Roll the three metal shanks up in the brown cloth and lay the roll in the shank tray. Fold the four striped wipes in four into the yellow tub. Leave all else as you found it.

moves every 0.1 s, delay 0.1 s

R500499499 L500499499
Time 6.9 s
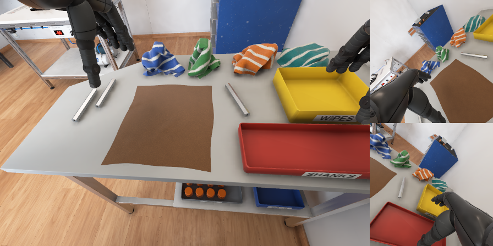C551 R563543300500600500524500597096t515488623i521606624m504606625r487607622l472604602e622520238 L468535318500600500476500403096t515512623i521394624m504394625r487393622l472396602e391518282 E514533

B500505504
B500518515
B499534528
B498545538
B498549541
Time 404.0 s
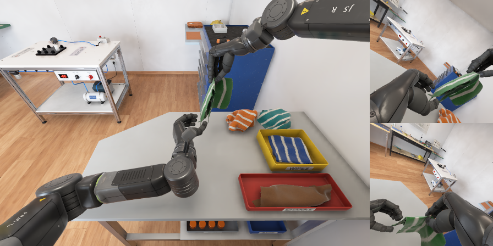C543 R526561368480598498425486564000t515538624i522550626m504549627r487547621l473549610e593508288 L515590351567518572573500432026t515474624i521432625m504432625r488432622l472430609e427602293 E500540

L499499499
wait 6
Lt500496500i500505500m500505500r500505500l500505500
L500499500
L500499501t500496500i500506500m500506500r500506500l500505500
L501498501t500497500i500506500m500506500r500506500l500505500
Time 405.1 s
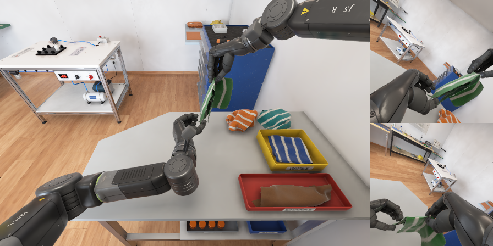C543 R526561368480598498425486564000t515538624i522550626m504549627r487547621l473549610e593508288 L515590352567518572573500432019t515470624i521437626m504437626r488437622l472434609e427602293 E500540

Lt500497500i500506500m500506500r500506500l500505500
Lt500497501i500506500m500506500r500506500l500505500
Lt500496501i500506500m500506500r500506500l500505500
Lt500495500i500506500m500506500r500506500l500505500
Lt500493499i500506499m500506499r500506500l500506500
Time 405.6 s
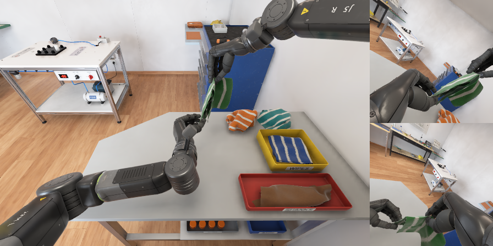C543 R526561368480598498425486564000t515538624i522550626m504549627r487547621l473549610e593508288 L515590352567518572573500432005t515466625i521446626m504446626r488446622l472442609e427602293 E500540

Lt500493499i500507498m500506499r500506499l500506500
Lm500505500l501506500
Lt500494500l501505500
Lt500493498m501502499r500501500
Lt501484494i498509497m501504497
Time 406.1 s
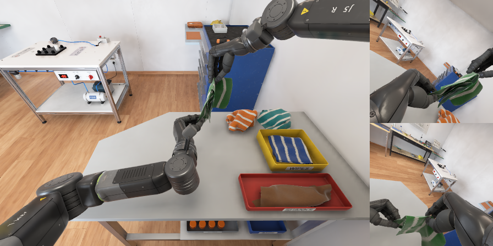C543 R526561368480598498425486564000t515538624i522550626m504549627r487547621l473549610e593508288 L515590352567518572573500432000t515463625i522449626m504452626r487453621l472450610e427602293 E500540

Lt502476490i498514495m501507496
Lt503475489
Lt503475490
hold
hold
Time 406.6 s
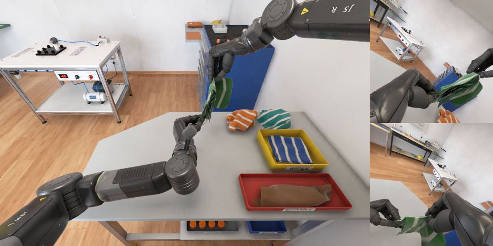C543 R526561368480598498425486564000t515538624i522550626m504549627r487547621l473549610e593508288 L515590352567518572573500432000t515460625i523450626m504452626r487453621l473451609e427602293 E500540

Li497514494
hold
hold
hold
Lm501507496
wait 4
R500499498 L495497499502502498500
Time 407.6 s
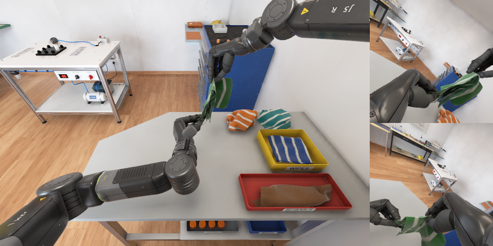C543 R526561368480598498425486564000t515538624i522550626m504549627r487547621l473549610e593508288 L515590352567518572573500432000t515459625i524451625m505452626r487453621l473451609e427602293 E500540

R501500497 L491494499504505496500
R502501497499499500500 L487490499505508494500
R502501496499498500500 L485487499506510493500
R502502496499498500500 L483486500507512493500e463489490
R503502495 L482486500507514492500e461486488
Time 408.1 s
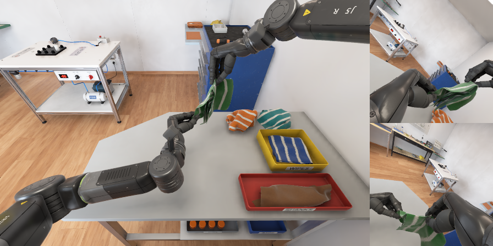C543 R527562367480598497424486563000t515538624i522550626m504549627r487547621l473549610e595509288 L510586352576507565565499424000t515459625i524451625m505452626r487453621l473451609e418601291 E500540

R502502495499499500500 L481485500506515492500
R502502495498499500500 L481484500504515493500
R501502495 L482484500503514495500
R501501496498499501500 L484485500502514497500
R500501496 L485486501501515499500
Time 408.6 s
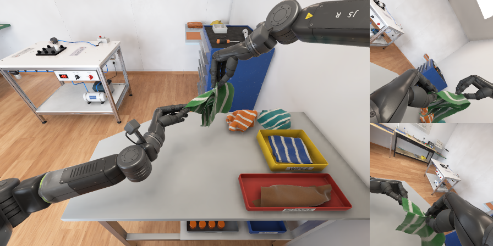C543 R528564365480598494423488562000t515538624i522550626m504549627r487547621l473549610e596510288 L502578352590493544544499410000t515459624i524451625m505452626r487453621l473451609e400593284 E500540

R499501496498499501500 L486486501500515500500
R496501495497500501500 L486485502500516501500e476471494
R494501495497500501500 L486485502500517502500e478467495
R492501494497500501500 L485484502500517503500e481466496
R491501495497499502500 L485484502500518503500e485471496
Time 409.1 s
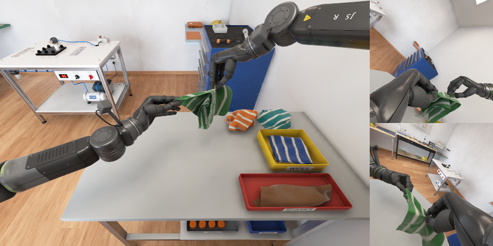C543 R527565363478597490422489562000t515538624i522550626m504549627r487547621l473549610e596511289 L496572352598493520520500402000t515459624i524450626m505451626r487453621l473451609e388581280 E500540

R491502495496499502500 L487485502500518504500
R491501496496500502500 L488485502500517504500
R491501495496500502500 L489485502500516504500
R491501495496500502500 L489487502500516505500e502497503
R492501496497499502500 L491487502501515505500e506503506
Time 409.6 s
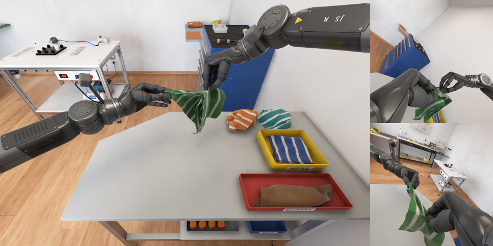C543 R521566361475595483422490562000t515538624i522551626m504549627r487547621l473549610e594512290 L489565352599500487487499401000t515458624i524450626m505451626r487453621l473451609e383570279 E500540

R492500496497499502500 L493490501501513504500
R494501497497500502500 L494491501501510503500
R495500497498500501500 L496492501501508503500e506501507
R498500498 L498494500501505502500
hold
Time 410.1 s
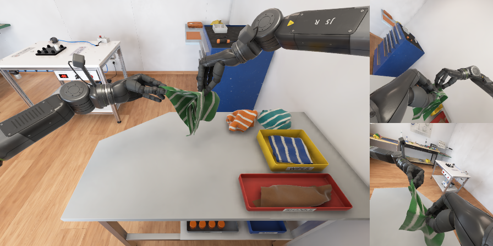C543 R517566359472594478422491562000t515538624i522551626m504549627r487547621l473549610e593513292 L486561352595507469469499405000t515458624i524450626m505451626r487453621l473451609e386571282 E500540

hold
hold
R502499499500500500500
R504500500499500501500t502517493i498492496m500496496r500503501l499503500 L500497499501502502500
R506501500498501502500t501501498i499508501m500510500r500512501l496513501 L499495500502503505500e503496505
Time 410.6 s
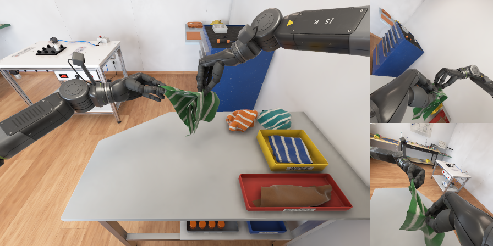C543 R517566359472593478422491562000t515538624i522551626m504549627r487547621l473549610e593513292 L486561352594507468468499405000t515458624i524450626m505451626r487453621l473451609e386571283 E500540

R509502500497501502500t500484501i499519501m500522500r498527502l498524501 L498492500503505508500e505494507
R511502499496501503500t500477501i499521499m501525499r500524500l501524500 L499491500504506510500
R511501499495501504500t499479501i499519499r501515499l503516499 L499489500505507511500
R511502499494501504500t500490500i500510499r502506498l502508498 L499490500506508513500
R512502499494501505500i500503500m500502500r501503499 L499489500507508514500
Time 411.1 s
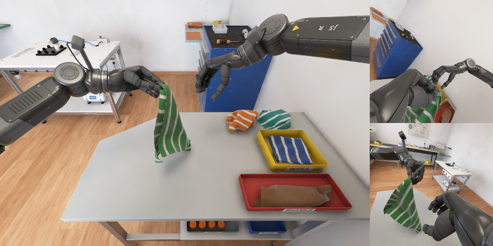C543 R521568359467590472423492564042t515519624i521575626m504576625r487575622l472577610e595516293 L484558353588524460459499409000t514458624i524450626m505451626r487453621l473451609e388567286 E500540

R513503498494502505500 L499488500508508515500
R513504498493502505500l500501500 L499488499509508515500
R512503499493502506500 L499488498509508515500
R512504499493501506500 L500490499510508516500
R512504498493502506500 L500490499510508516500
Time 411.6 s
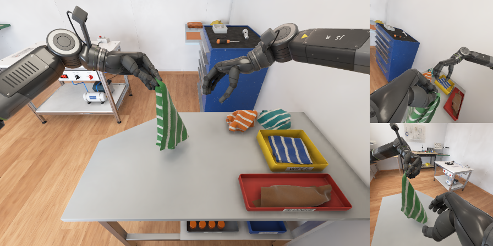C543 R527570359458583463426492567045t515517624i521576626m504576625r488577621l472579609e599521293 L483554352572552454446499416000t514458624i524450626m505451626r487453621l473451609e393557292 E500540

R511505498493502505500 L501492498510507515500
R510505498494502505500 L501493498511506514500
R508505498494502505500 L501494498511505514500
R508504499494502505500 L501495498511504514500e506479502
R508505498494502505500 L502496497511503514500
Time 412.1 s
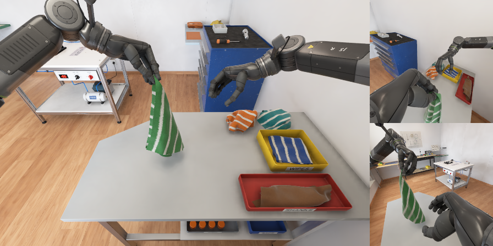C543 R531572358449574456429493570045t515517624i521576626m504576625r488577621l472579609e603527293 L482552353551576459438499422000t514458624i524450626m505451626r487453621l473451609e398547296 E500540

R508506498494502505500 L503497497511503514500
R508508498494502506500 L503497497511502514500
R507508498494502506500 L503497497512502514500
R507508498494502505500 L503497496513502513500
R507508498495502505500 L503497496513503514500
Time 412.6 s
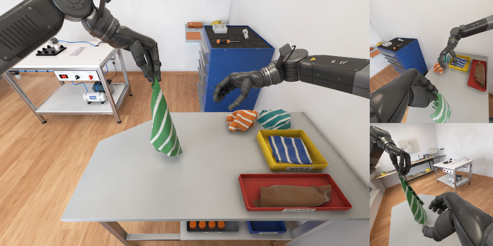C543 R535576357440563450432494573045t515517624i521576626m504576625r488577621l472579609e605533293 L483552352528592474434499425000t514458624i524450626m505451626r487453621l473451609e400538297 E500540

R507509498495503505500 L503498496513502514500
R506509498494503505500 L504498496512502514500
R505509497494502505500 L503498496513502514500
R504508498495502506500 L503498496513502513500
R503508498495503505500 L503498496513502513500
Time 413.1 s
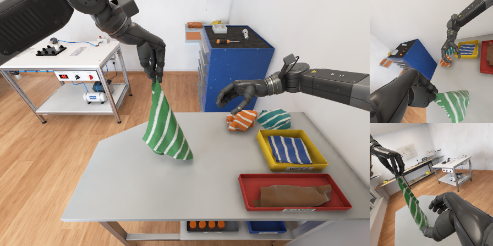C543 R538580357433552447436496577045t515517624i521576626m504576625r488577621l472579609e608539293 L483551352504600496432500427000t514457624i524450626m505451626r487453621l473451609e403531296 E500540

R502507498495503505500 L503499496512503513500
R501507498495503505500 L502499496512503513500e505487498
R501507498495503505500 L502500496512503512500e505488498
R500507498495503505500 L502499496513503512500e505489498
R500507498495503505500 L502500496513504512500e505491499
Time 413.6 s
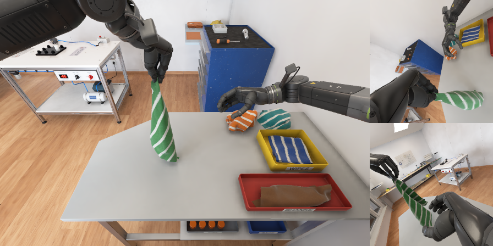C543 R539584356427542447440497580045t515517624i521576626m504576625r488577621l472579609e610544292 L484551351484598516429500430000t514457624i524450626m505451626r487453621l473451609e405524295 E500540

R500507498495503505500 L502500496514504513500
R500506498495503506500 L502501496514505513500
R500507498495504506500 L502501496515505513500
R500507498496504505500 L502501496514505512500
R500506498496503505500 L502501496514504511500
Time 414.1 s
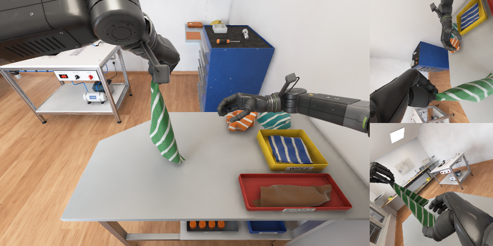C543 R539587356420530448445498583045t515517624i521576626m504576625r488577621l472579609e611549292 L484551351466585540423500436000t514457624i524450626m505452626r487453621l473451609e407520295 E500540

R500506498496503505500 L501501496513504510500
R500505498497503504500 L501501497512504509500
R499504498497503503500 L500501498510503508500
R499502499498502503500 L500501498508503506500
R499501499498501503500 L500500498507502504500
